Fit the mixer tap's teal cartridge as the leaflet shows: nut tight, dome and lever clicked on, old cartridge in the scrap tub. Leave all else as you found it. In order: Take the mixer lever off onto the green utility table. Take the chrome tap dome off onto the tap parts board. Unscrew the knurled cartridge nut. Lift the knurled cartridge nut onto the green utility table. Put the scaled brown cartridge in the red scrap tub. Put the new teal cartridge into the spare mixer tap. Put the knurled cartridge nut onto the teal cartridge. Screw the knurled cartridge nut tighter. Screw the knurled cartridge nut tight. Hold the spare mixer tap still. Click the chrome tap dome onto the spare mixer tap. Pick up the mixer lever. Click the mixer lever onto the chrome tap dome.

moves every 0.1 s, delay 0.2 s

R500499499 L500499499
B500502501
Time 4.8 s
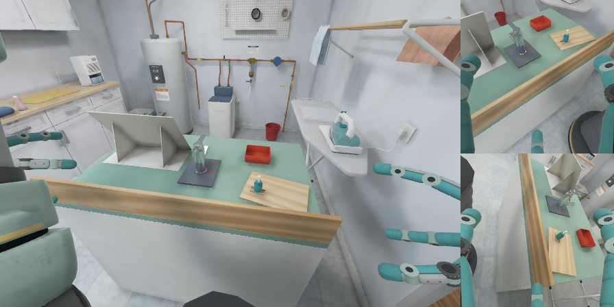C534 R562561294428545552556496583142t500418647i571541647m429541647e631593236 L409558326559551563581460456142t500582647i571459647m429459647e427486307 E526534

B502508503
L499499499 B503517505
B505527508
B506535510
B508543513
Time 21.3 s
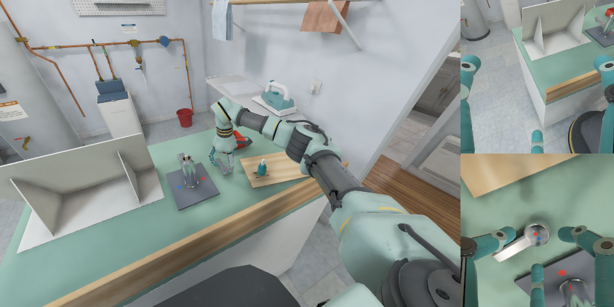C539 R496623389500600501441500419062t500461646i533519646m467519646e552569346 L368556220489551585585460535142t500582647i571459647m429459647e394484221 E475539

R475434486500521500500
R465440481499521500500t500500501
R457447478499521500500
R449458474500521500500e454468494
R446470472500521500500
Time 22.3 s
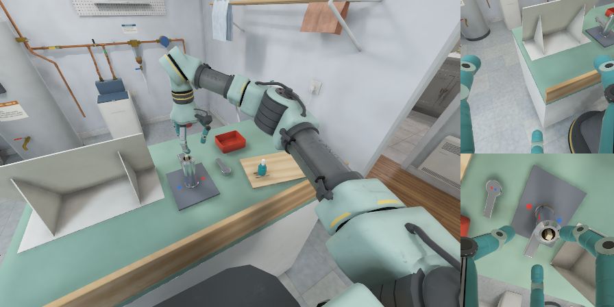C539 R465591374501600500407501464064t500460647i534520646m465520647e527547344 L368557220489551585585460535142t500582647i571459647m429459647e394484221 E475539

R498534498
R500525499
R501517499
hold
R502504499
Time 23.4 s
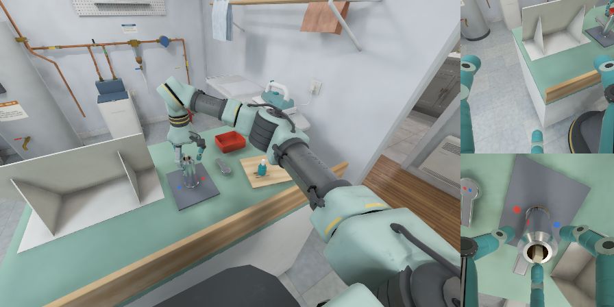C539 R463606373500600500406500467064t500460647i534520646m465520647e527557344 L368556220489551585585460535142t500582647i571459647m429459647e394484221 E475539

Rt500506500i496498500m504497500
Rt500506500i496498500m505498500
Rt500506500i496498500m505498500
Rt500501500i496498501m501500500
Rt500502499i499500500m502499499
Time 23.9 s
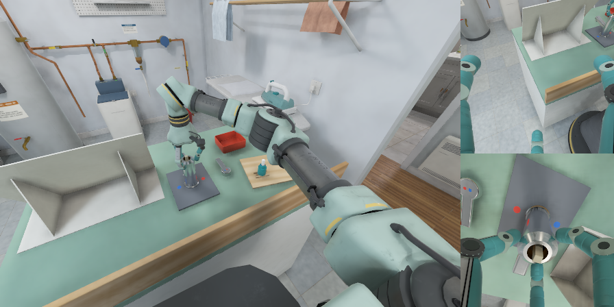C539 R463606373500600500406500467049t500469647i529517646m471517647e527557344 L368556220489551585585460535142t500582647i571459647m429459647e394484221 E475539

Rt500513495i487492495m515491494
Rt500523490i475485487m528484486
R501498499t500530486i467480480m535479479
R501496499
R501493499
R501488499i468481481
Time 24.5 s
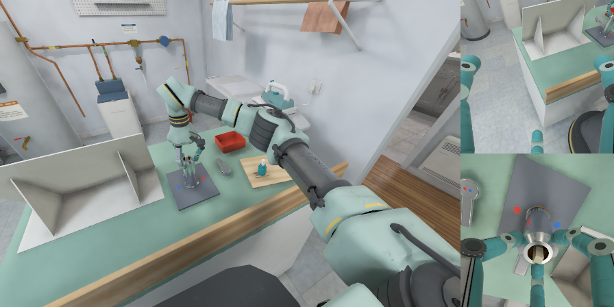C539 R463606373500600500406500467044t500472646i526515646m473516646e527558344 L368556220489551585585460535142t500582647i571459647m429459647e394484221 E475539

R502484498m533480480
R502480499
R502476499
R502477500
R502481499
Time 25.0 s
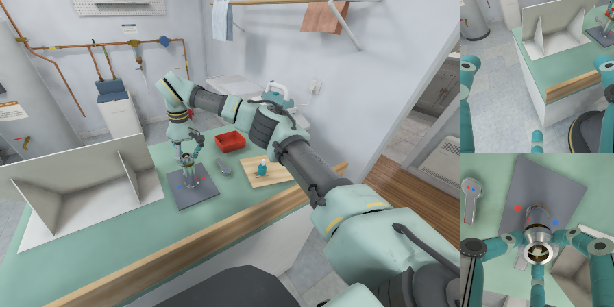C539 R463601373500600500406500467043t500472646i526515646m474516646e526553344 L368556220489551585585460535142t500582647i571459647m429459647e394484221 E475539

hold
hold
R501497499
hold
hold
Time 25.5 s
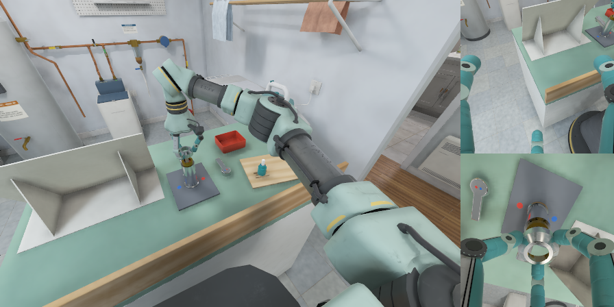C539 R463595373500600500406500467043t500472646i526515646m474516646e526550344 L368556220489551585585460535142t500582647i571459647m429459647e394484221 E475539

hold
R507493501500501500500
R514488503500503500500m532479480
R530483507500506500500
R545483512500508500500
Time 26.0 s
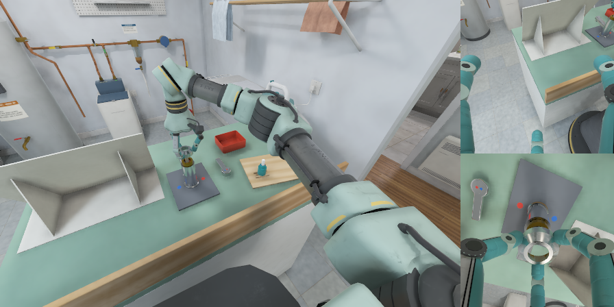C539 R464593374500600500405500468043t500472646i526515646m474516646e527549344 L368556220489551585585460535142t500582647i571459647m429459647e394484221 E475539

R560488516500509500500
R568494519500510500500
R572499519500510500500
R573501519499510500500
R572502519499510500500
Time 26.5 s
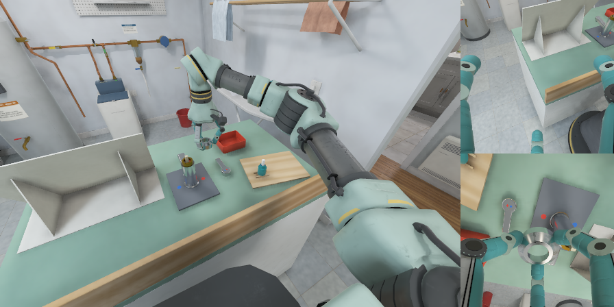C539 R483589379500600501402500478043t500472646i526515646m474516646e542547346 L368556220489551585585460535142t500582647i571459647m429459647e394484221 E475539

R572503519500510500500e550509496
R572506519500510500500e548510494
R572510519500510500500
R571514519500510500500
R570517519500510500500
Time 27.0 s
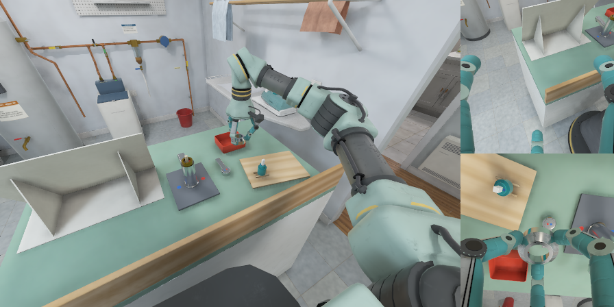C539 R515592388500600500400500494043t500472646i526515646m473516646e568550345 L368556220489551585585460535142t500582647i571459647m429459647e393484221 E475539

R569520519500510499500
R568522519500510499500
R565526518500510499500
R560532516500509500500
R550541513500507500500t500527487i467482480m532478480
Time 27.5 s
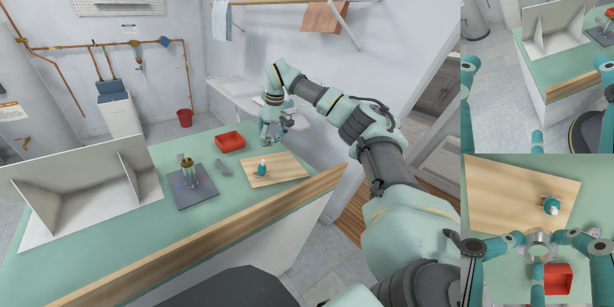C539 R543601397500600500400500508043t500472646i526515646m473516646e583555340 L368557220489551585585460535142t500582647i571459647m429459647e393485221 E475539

R538550510500505500500
R524557506
R512558502501502500500
R505551500
R501540499
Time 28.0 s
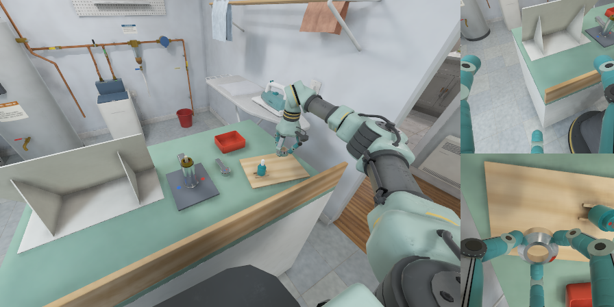C539 R558619401500600499401500515043t500472646i525516646m473515646e588562338 L367557220489551585585460535142t500582647i571459647m429459647e393485221 E475539

R500525499i469480481m533480481
R499514498
R500506498
hold
R500500499
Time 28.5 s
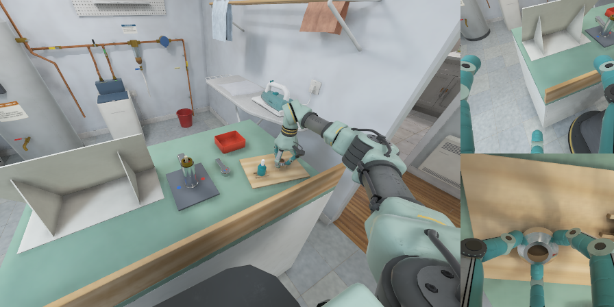C539 R558633401500600500401500516043t500472646i526515646m473515646e588571336 L368557220489551585585460535142t500582647i571459647m429459647e393485221 E475539

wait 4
R499498499
hold
hold
hold
Rt500521491i475485487m526484487
Rt500507498i491494497m509494497
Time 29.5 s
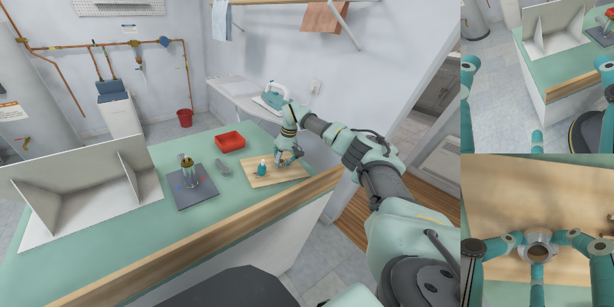C539 R558633401500600500401500516046t500470647i527516646m472516646e587571337 L368557220489551585585460535142t500582647i571459647m429459647e393485221 E475539

Rt500499500i501500500m499500500
R500497499t500498500i502501500m498501500
R500488498t500497500i502502500m498501500
R500476498500501500500t500497500i503502500m497502500
R499457498500503500500t500494500i505503500m496503500
R496442498500505500500i504502500m497502500
R487434495500507500500i502501500
R476436491500508500500
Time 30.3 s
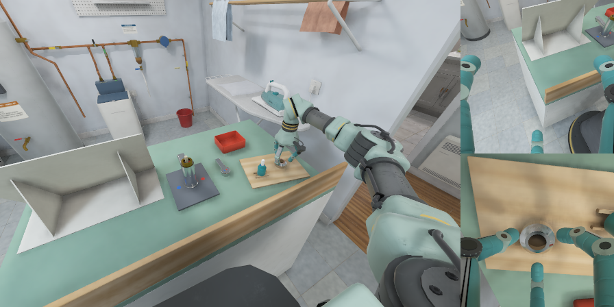C539 R558625401500600500402500518057t500465647i531519646m468519647e588568337 L368557220489551585585460535142t500582647i571459647m429459647e393485221 E475539

R460447486500509500500
R447459483500508500500
R437470481500508500500
R433476480499508500500
R432479479499508500500
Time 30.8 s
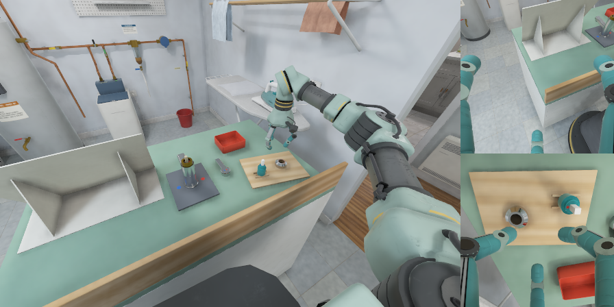C539 R541602396500600500405500530060t500463647i532519646m467519647e583556340 L367557220489551585585460535142t500582647i571459647m429459647e393485221 E475539

R431481478500507500500
R431481478500507500500e455489511
R431481478500507500500e453484509
R432481479500508500500e449481508
R432481479500508501500e447484506
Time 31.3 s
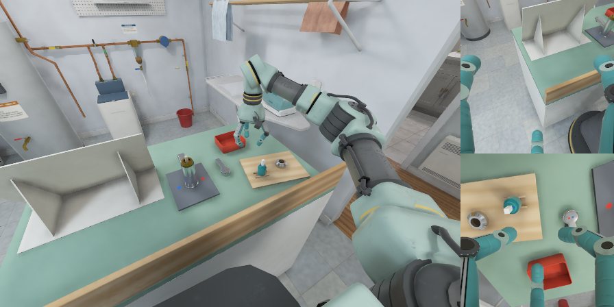C539 R513594388500600500408500540060t500463647i532519646m467519647e567552345 L368556220489551585585460535142t500582647i571459647m429459647e393484221 E475539

R432481479500508501500e442488504
R431483478500507501500
R431486478500507500500
R431490478500507500500
R436501480500508500500
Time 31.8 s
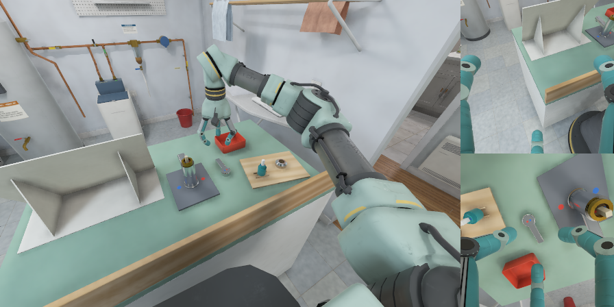C539 R485587380500600500413500550060t500463647i532519646m467519647e544546346 L368557220489551585585460535142t500582647i571459647m429459647e393485221 E475539

R444513482500508501500
R461528487501508501500
R478539492501507501500
R492542497
R499538499500503501500
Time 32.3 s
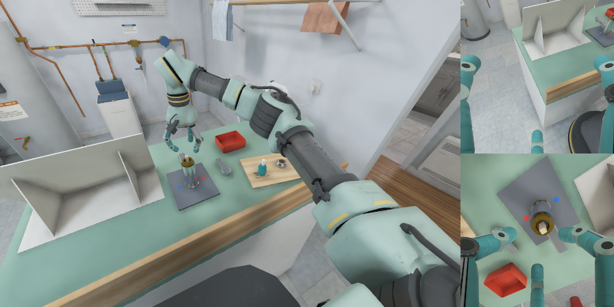C539 R464592374500600500419500558060t500463647i532519646m467519647e527548344 L368557220489551585585460535142t500582647i571459647m429459647e394484221 E475539

R501529499
R501520499
R501511499
hold
hold
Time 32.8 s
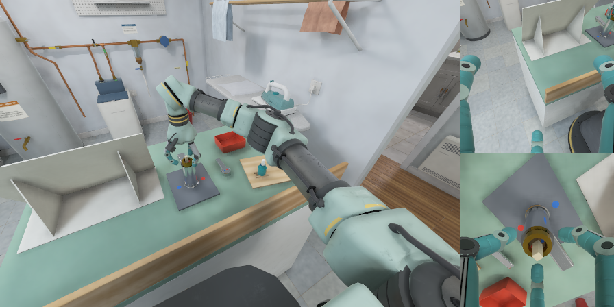C539 R462605373500600500421500561060t500463647i532519646m467519647e526558344 L368556220489551585585460535142t500582647i571459647m429459647e394484221 E475539

hold
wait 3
R503498499
hold
hold
hold
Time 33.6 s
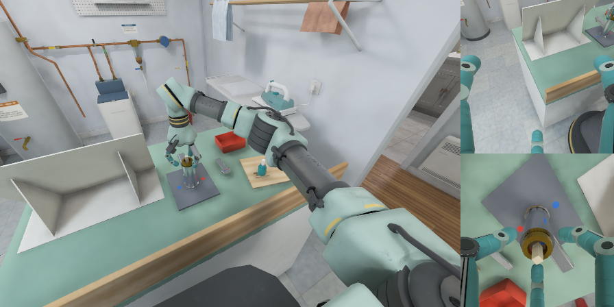C539 R463606373500600500421500561060t500463647i532519646m467519647e526559344 L368557220489551585585460535142t500582647i571459647m429459647e394484221 E475539

Rt500504500i497498500m503498500
Rt500512500i491494500m510494500
Rt500512500i491494500m510494500
Rt500512500i490494500m510494500
Rt500505500i490495500m510494500
Rt500501500i499500500m504497500
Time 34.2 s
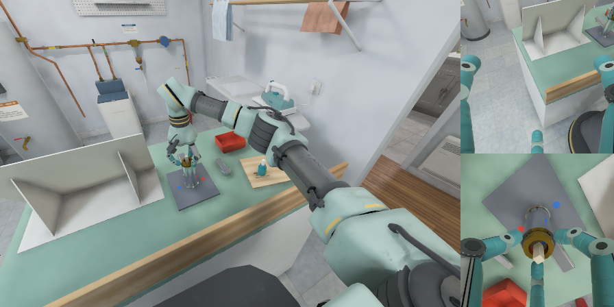C539 R463606373500600500421500561039t500474647i525514646m476514647e526559344 L368557220489551585585460535142t500582647i571459647m429459647e394484221 E475539

Rt500505498i495497498m505497498
Rt500512495i487492493m513493493
R502500499500496500500t500514494i484490492m516491492
R502499499500478500500
R502499499500456500500t500515494i483490492m517491491
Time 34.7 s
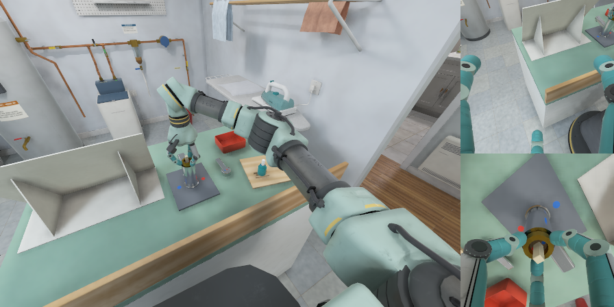C539 R463606373500600500420500561033t500477647i522513646m479512647e526559344 L368557220489551585585460535142t500582647i571459647m429459647e394484221 E475539

R501499499500439500500t500512495i485491493m515492492
R501499499500431500500
R501499499500429500500i486490493
R501499499500428500500
R502498499500428500500t500514494i484489492m518491491
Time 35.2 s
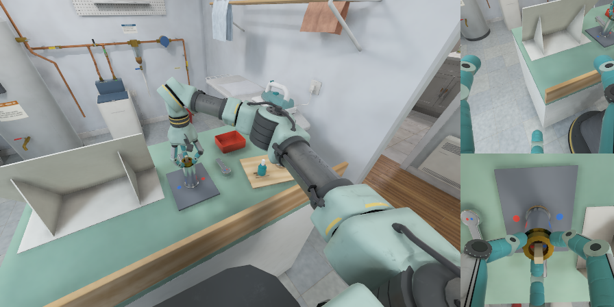C539 R463606373500600500401500488033t500477646i522513646m478512646e527555344 L368556220489551585585460535142t500582647i571459647m429459647e394484221 E475539

R502499498500428500500t500516493i482488491m520490490e497493500
R502499498500428500500t500517492i480487490m522489489
R502499498500428500500
R502499498500428500500i481487490
R502499498500428500500
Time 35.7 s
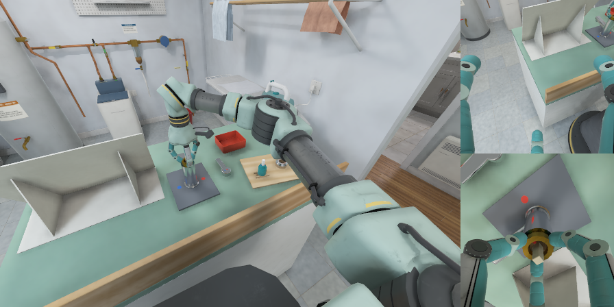C539 R463606373500600500449500414032t500477646i521513646m478512646e528552344 L368557220489551585585460535142t500582647i571459647m429459647e394484221 E475539

R502499498500428500500
R503499498500428500500
R503499498500428500500
R503499498500428500500
R503499498500429500500
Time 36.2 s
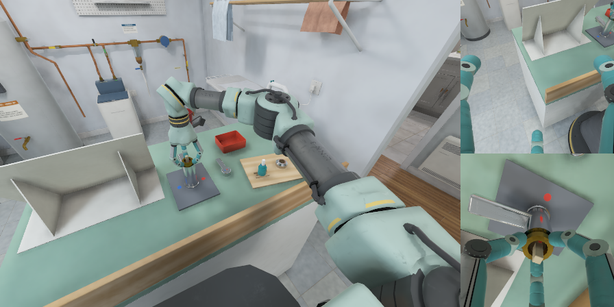C539 R463606373500600500556500417032t500477646i522512646m479511646e528547344 L368557220489551585585460535142t500582647i571459647m429459647e394484221 E475539

R503499498500429500500
R503499499500428500500
R503499499500428499500
R503499499500428499500e496498498
R503499499500428500500
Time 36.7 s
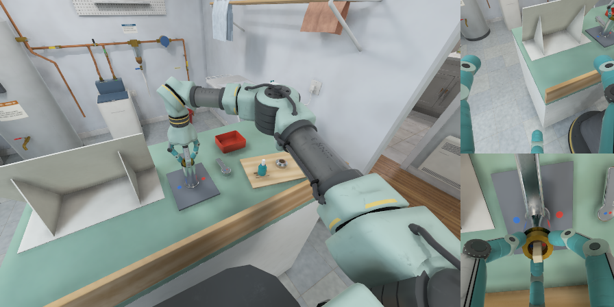C539 R463606373500600500600500493032t500476646i522511646m479512646e528544344 L368556220489551585585460535142t500582647i571459647m429459647e394484221 E475539

R503499500500428500500
R503499500500432500500
R503499500500451500500
R503499500500473500500
Rt500518492m519489490
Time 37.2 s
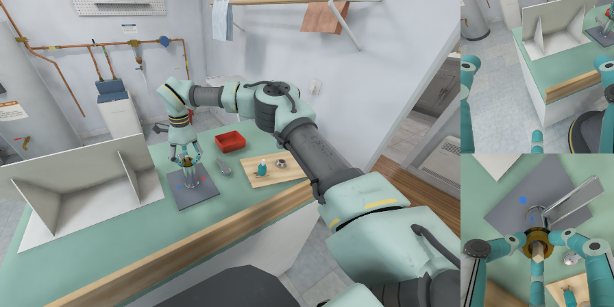C539 R463606373500600500560500580032t500476646i523511646m480512646e527542343 L368556220489551585585460535142t500582647i571459647m429459647e394484221 E475539

hold
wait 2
Rt500509497i489494496m510494496
R502499500501501500500t500501500i499500500m501500500
R502499500501506500500t500499500i501501500m499501500
R502500500500515500500t500498500i502501500m498501500
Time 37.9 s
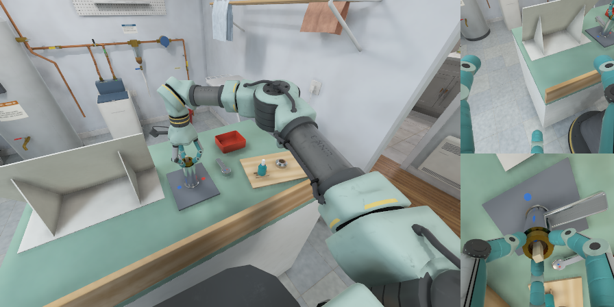C539 R463606373500600500547500588034t500476647i524511646m479512646e527541343 L368557220489551585585460535142t500582647i571459647m429459647e394484221 E475539

R502500500500533500500t500497500i503502500m497502500
R501499499500550500500t500494499i504503500m495503500
R501498499500562500500t500494499i502503500
R501498498500568500500m496502500
R502499499500570500500t500499500
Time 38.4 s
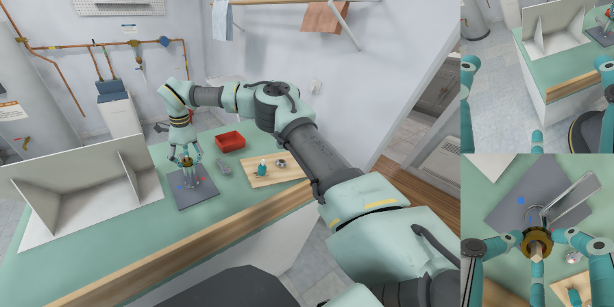C539 R463606373500600500583500556045t500469646i528514646m475515646e527542343 L368556220489551585585460535142t500582647i571459647m429459647e394484221 E475539

R502499499500570500500i500501500
R502499499500570500500e498511501
R502499499500570500500
R501499499500571500500
R501499499500571500500
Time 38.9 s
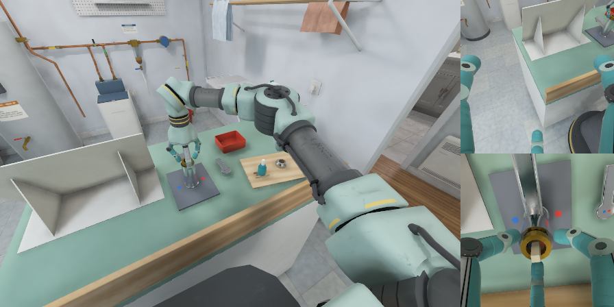C539 R463606373500600500593500462048t500468646i527516647m472516646e527545344 L368557220489551585585460535142t500582647i571459647m429459647e394484221 E475539

R501499499500570500500
R501498499501570500500
R502499499500570500500
R502499499500570500500
R502499499500570500500
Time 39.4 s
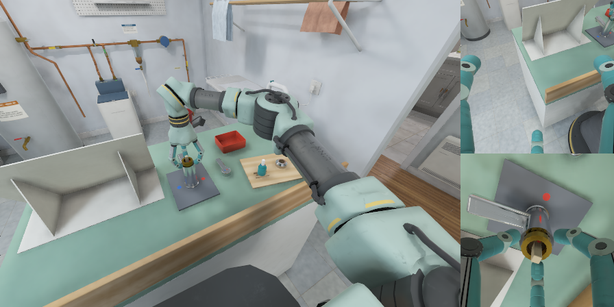C539 R463606373500600500518500402048t500468646i527516647m472516646e527548344 L368557220489551585585460535142t500582647i571459647m429459647e394484221 E475539

R501499499500570500500
R501499499500570500500e495514500
R501499499500570500500
R502498499500571500500
R502499499500571500500
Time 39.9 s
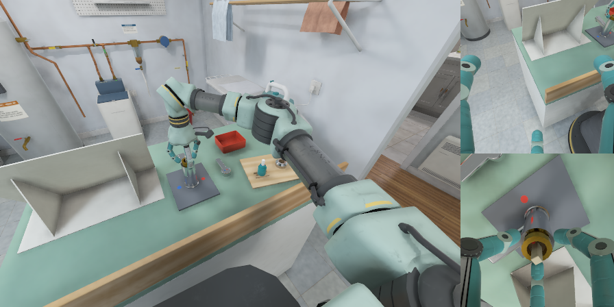C539 R463606373500600500435500424048t500468646i527516647m472516646e527551344 L368557220489551585585460535142t500582647i571459647m429459647e394485221 E475539

R502499499501570500500
R501499499501570500500
R501499499500570500500
R501499499500567501500
R502499500500548501500
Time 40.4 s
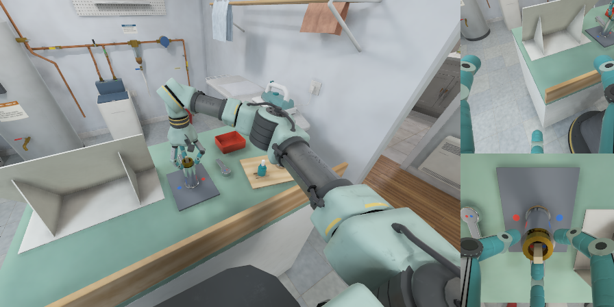C539 R463607373500600500403500524048t500468646i527516647m472516646e527557344 L368557220489551585585460535142t500582647i571459647m429459647e393485221 E475539

R502498500500527500500
R502499499500510500500
hold
hold
hold
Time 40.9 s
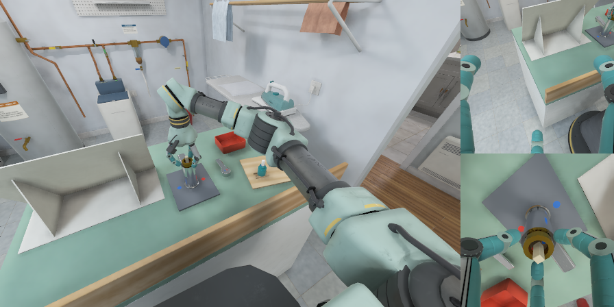C539 R463607373500600500422500562048t500468646i527516647m472516646e526559344 L368557220489551585585460535142t500582647i571459647m429459647e393485221 E475539

Rt500508500i493496500m507496500
Rt500511500i490494500m510494500
Rt500511500i490494500m510494500
Rt500500499i498499499m502499499
Rt500505497i490494495m509494495
Rt500512494i482490490m517490490
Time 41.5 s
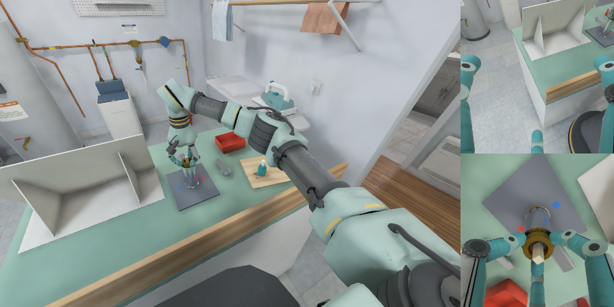C539 R463607373500600500421500562034t500476647i522513648m478513648e526559344 L368557220489551585585460535142t500582647i571459647m429459647e393485221 E475539

Rt500515493i479488488m520488488
R502498499m520489490
R502497499500488500500m519489490
R502497499500466500500
R502497499500446500500
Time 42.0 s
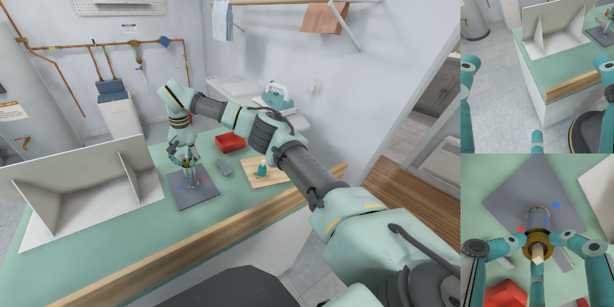C539 R463607373500600500421500562032t500477645i521512646m479512646e526559344 L368557220489551585585460535142t500582647i571459647m429459647e393485221 E475539

R502497499500434500500t500511496i484490492m517492492
R502497499500430500500t500508497i487492494m514494494
R502498499500428500500t500509496i486491493m515493493e500491499
R502498499500428500500
R502498499500428500500t500511495i484490492m518492492
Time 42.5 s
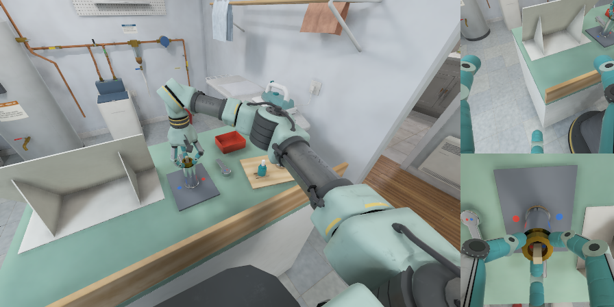C539 R463607373500600500401500488033t500476645i521512646m478512646e527555344 L368557220489551585585460535142t500582647i571459647m429459647e393485221 E475539

R502498499500428500500t500513494i482489490m520491490
R502498499500428500500t500514494i481488490m521491490
R502498499500428500500
R502498499500428500500t500511496i485490492m518493492
R502498498500428500500t500513495i483488491m520492491
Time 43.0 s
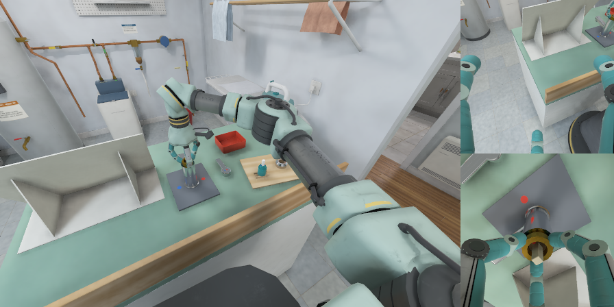C539 R463607373500600500449500414032t500477645i520512646m478512646e528551344 L368557220489551585585460535142t500582647i571459647m429459647e394485221 E475539

R502498498500428500500t500514494i482488490m521491490
R502498499500428500500
R502498499500428500500e496497499
R502498499500428500500
R503498499500428500500
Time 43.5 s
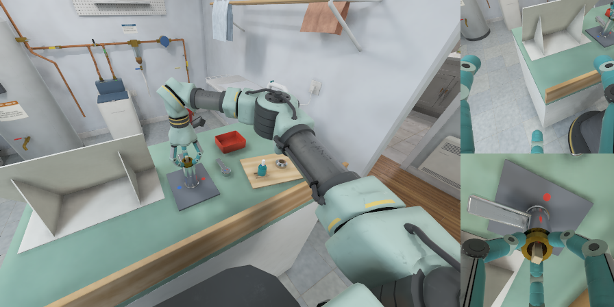C539 R463607373500600500555500417032t500476646i521512646m478511646e528546344 L368557220489551585585460535142t500582647i571459647m429459647e394485221 E475539

R503498499500428500500
R502498499500428500500
R503498499500428500500
R503498499500428500500
R503498499500428500500
